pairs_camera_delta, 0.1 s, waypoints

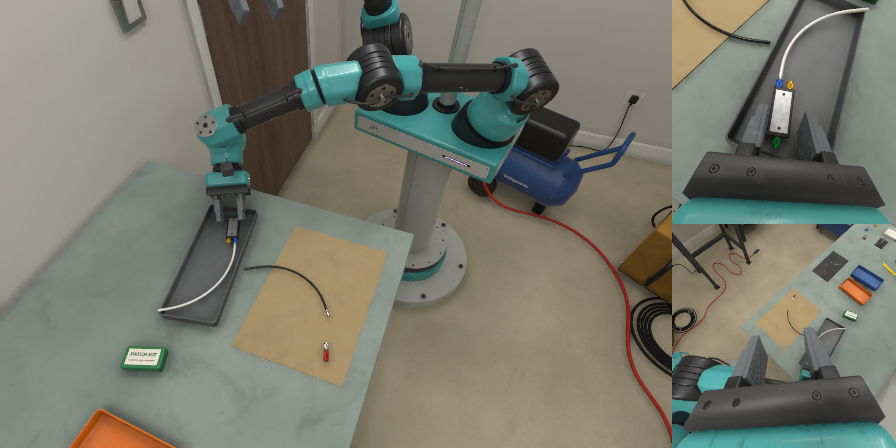R -122 -341 656, 32 95 2, -85 30 -42, 47. L -249 -18 974, 8 100 -4, -100 8 -5, 39. Camera 773, 0 -63 -78

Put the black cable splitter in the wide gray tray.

R: position x=+0 y=+0 z=+0 | L: position x=-1 y=-16 z=-17 rotation rx=-0.1 ry=-0.1 rz=+0.1
